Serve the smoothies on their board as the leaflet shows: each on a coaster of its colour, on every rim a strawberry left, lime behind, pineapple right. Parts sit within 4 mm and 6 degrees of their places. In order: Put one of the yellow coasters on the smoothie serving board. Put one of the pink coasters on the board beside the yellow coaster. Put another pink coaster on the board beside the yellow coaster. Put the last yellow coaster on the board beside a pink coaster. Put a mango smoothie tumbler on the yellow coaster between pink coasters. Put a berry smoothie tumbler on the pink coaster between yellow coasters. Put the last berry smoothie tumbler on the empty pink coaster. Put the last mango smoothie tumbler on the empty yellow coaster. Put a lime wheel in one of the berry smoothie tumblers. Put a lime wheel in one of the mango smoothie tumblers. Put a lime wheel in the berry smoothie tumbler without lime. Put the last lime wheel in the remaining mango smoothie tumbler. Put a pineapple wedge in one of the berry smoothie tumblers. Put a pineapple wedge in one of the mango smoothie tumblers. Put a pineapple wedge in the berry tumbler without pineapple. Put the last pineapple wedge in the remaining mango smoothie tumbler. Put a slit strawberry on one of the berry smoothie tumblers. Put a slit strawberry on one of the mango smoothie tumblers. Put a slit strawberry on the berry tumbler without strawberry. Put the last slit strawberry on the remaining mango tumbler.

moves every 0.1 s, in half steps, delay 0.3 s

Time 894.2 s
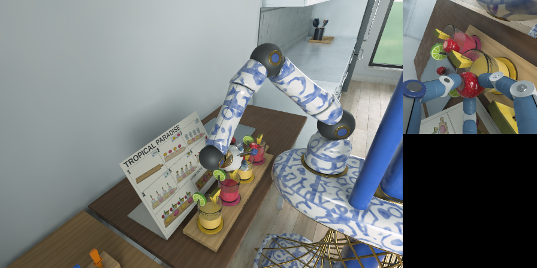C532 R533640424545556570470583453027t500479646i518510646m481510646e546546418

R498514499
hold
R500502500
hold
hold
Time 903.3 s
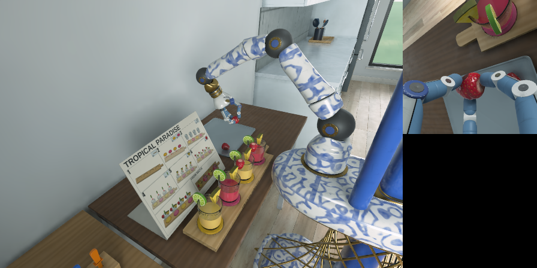C532 R536628489557582505420557482028t500480646i520512647m481511646e567541457

R500476466462418476500
R504478464464418475500
R502482460464420472500
R504484459463420469500
R502488457464422465500
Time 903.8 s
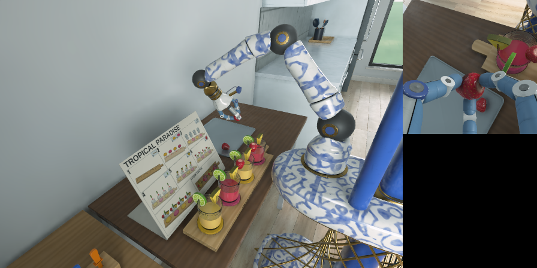C532 R536621482561575524470551419028t500480646i519511646m480511646e569537452

R503490453464422462500
R504492449465424460500i495497498e500494487
R505494444467426459500e499494489
R506496437466426456500
R507496430469426453500
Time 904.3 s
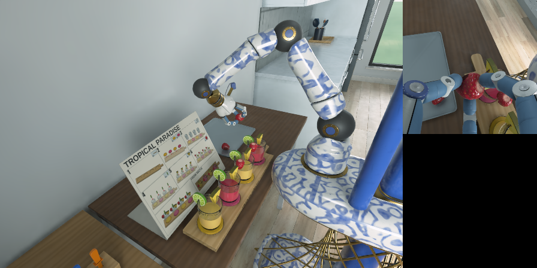C532 R537618470559567545546519413028t500480646i519511646m480511646e569534447

R508500423472430450500
R507508420475436452500
R505522439480452462500
R504528464488468474500
R502522486493484486500
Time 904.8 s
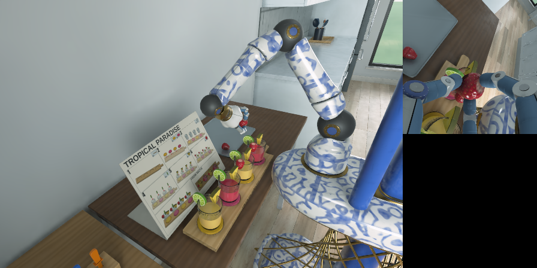C532 R539618452549558565587471460028t500480646i520511646m480511646e566533442

hold
hold
hold
hold
B499504500
B498511500
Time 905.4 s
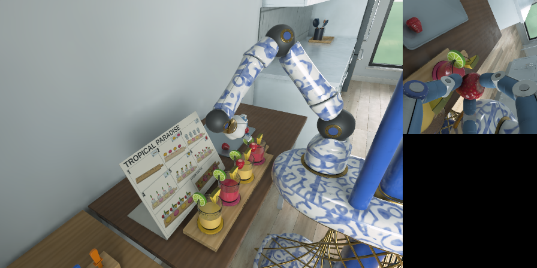C532 R539622448546556569587458476028t500480646i520511646m480511646e562536442

B497519500
B497526500
B496533500
B494539500
B493543499
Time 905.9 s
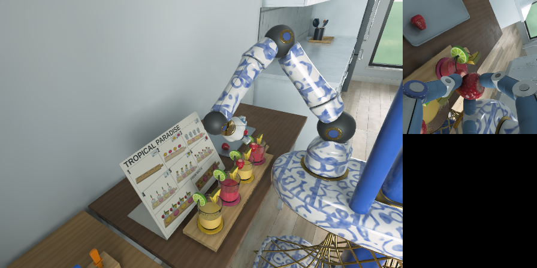C532 R536622441546556569587458476028t500480646i520511646m480511646e559536435

B493545499
B493546500
B493546500
B494544500
B494541500
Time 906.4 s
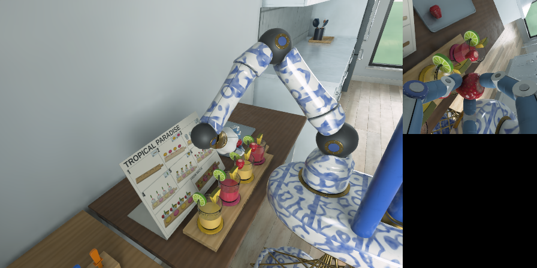C532 R526622421546556569587458475028t500480646i520511646m480511646e549536415

B495537500
B496531499
B497523500
B497515500
B498508500
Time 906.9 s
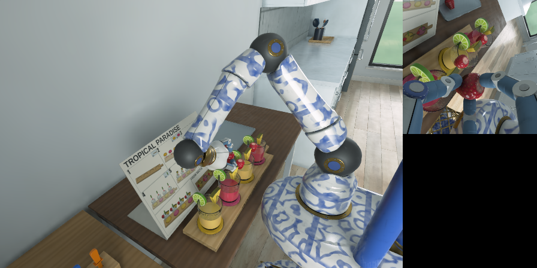C532 R517622402546556569587458475028t500480646i520511646m480511646e540536397

hold
hold
hold
Ri496496499m507496497
hold
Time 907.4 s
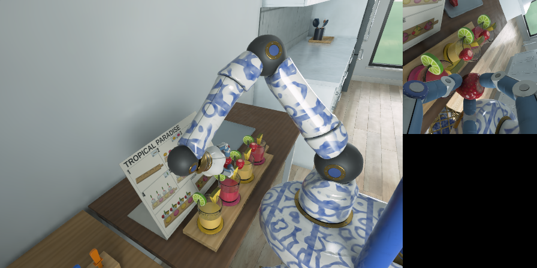C532 R516622399546556569587458475028t500480646i520511646m480511646e539536393

hold
R500506497
R498518496i494497497m506495497
R498536496500498500500
R500548497
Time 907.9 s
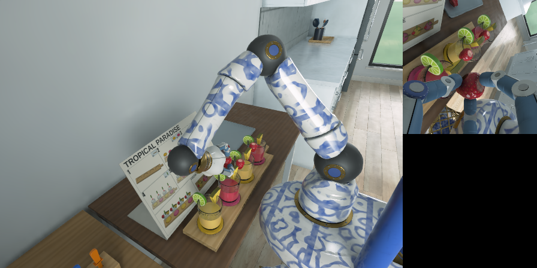C532 R516622399546556569587458475028t500480646i520511647m481511646e538536393

R502546501500498500500
R503534503
R503518503
hold
hold
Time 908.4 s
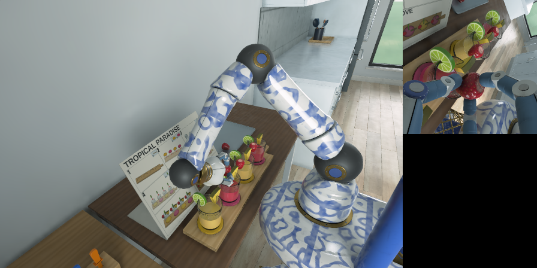C532 R516632398546556569587458476028t500480646i520511646m481511646e532542394

hold
R495512493
R492524485500498500500
R492530485
R495528488
R498522493
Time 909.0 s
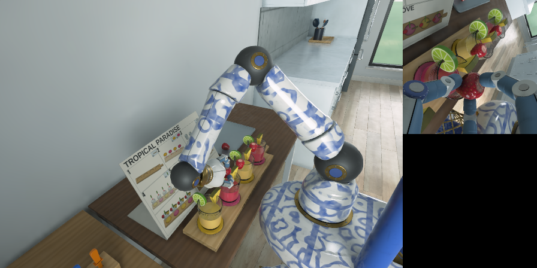C532 R515635398546556569588458476028t500480646i520511646m481511646e530545394

R500518497
R500518500
R498518499
R498518499
R500516497
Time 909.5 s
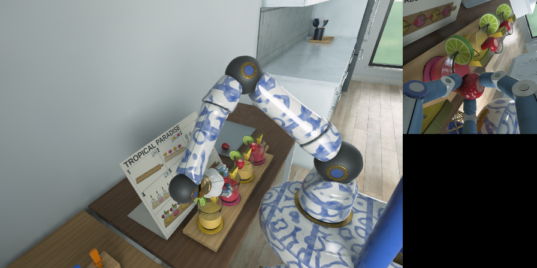C532 R514641395545556570588458477028t500480646i520511646m481511646e525549393

hold
R500502500i495498498m506494497
hold
hold
Rt500504499i496498499m505496498
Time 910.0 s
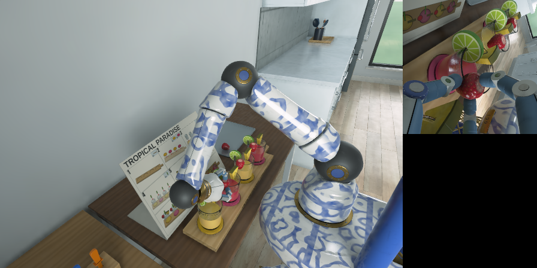C532 R514645395545556570588458477028t500480646i520511646m481511646e524551393

Rt500501499i499499499m502499499
R498500499t500499500i501500500m500501500
Rt500499500i501501500m499501500
Rt500498500i502501500m498501500
Rt500498500i502501500m498501500
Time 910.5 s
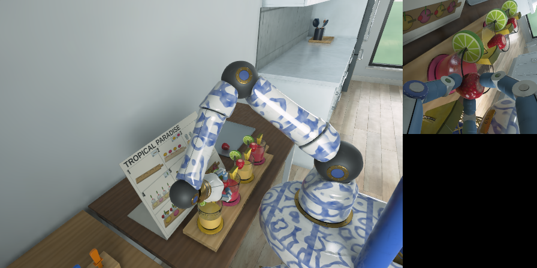C532 R514645395545556570588458477029t500479647i520511646m480511646e524551393

Rt500493500i505503500m495502500
Rt500493500m495503500
Ri503502500m497502500
hold
hold
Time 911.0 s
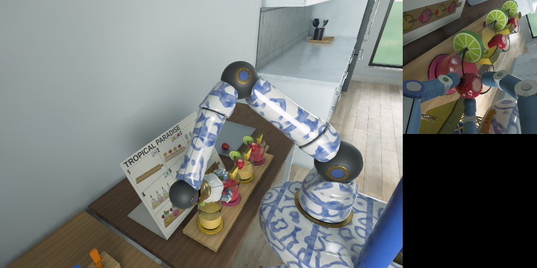C532 R514645395545556570588458477038t500474647i524514646m477513647e524551393

hold
R501480498t500499500i501501500m499501500
R500458497500502503500
R497440497504508508500
R499430502508518515500
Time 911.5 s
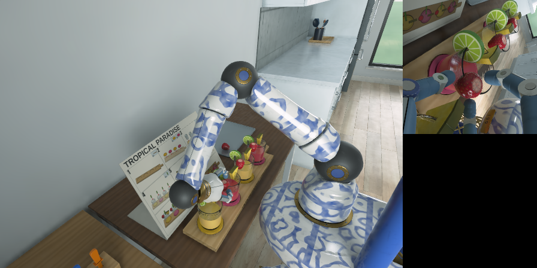C532 R514645395545556570588458477044t500470647i526515646m475515647e524550393

R505414519516536527500e555446500
R515404538525554539500
R525414557529566546500
R531432568534570547500
R533454572538572545500
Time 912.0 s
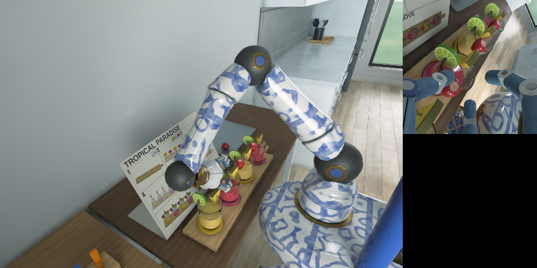C532 R514627397549558565587474458046t500469647i527516646m474515647e538537392

R533468570541572545500
R531478565540572542500
R529484561542572540500
R528490557544574537500
R527494554546574536500
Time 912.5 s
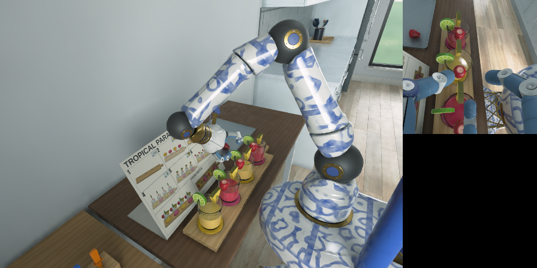C532 R523613414560563549544526414046t500469647i527516646m474515647e553527391

R526496553545574533500
R524496552545574530500
R521498549546576529500
R520502548548576527500
R520502548549576526500
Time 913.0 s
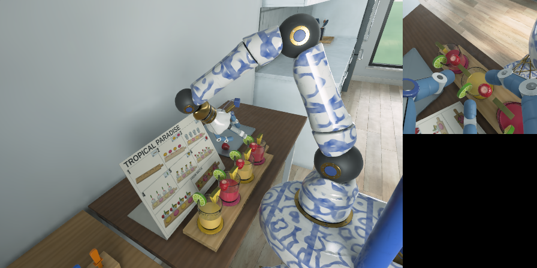C532 R530611428566568532471562428046t500469647i527516646m474515647e557526393

R518502547549576523500
R518504547547576522500
R515506544545572517500
R510504529529546512500
hold
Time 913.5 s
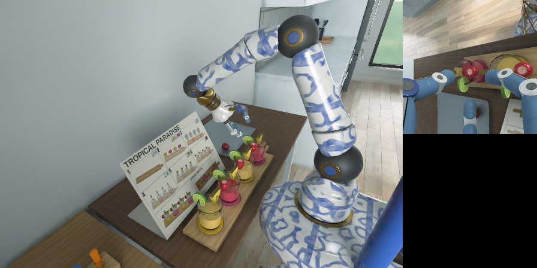C532 R535611440566573516426567496046t500469647i527516646m474515647e557527397

hold
hold
R506504518519532505500
R510508537539564512500e498512524
R511512549547578513500
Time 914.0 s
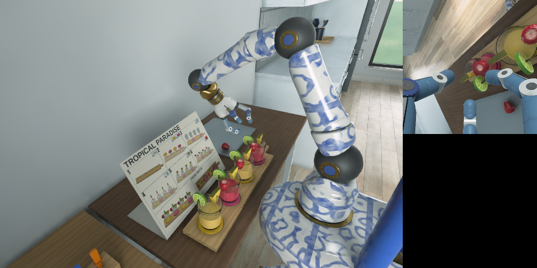C532 R536612445564576511425560527046t500469647i527516646m474515647e557528398

R513514547547580513500
R508516546548580512500
R508518546548580509500
R505522546546580507500
R503526547546582507500
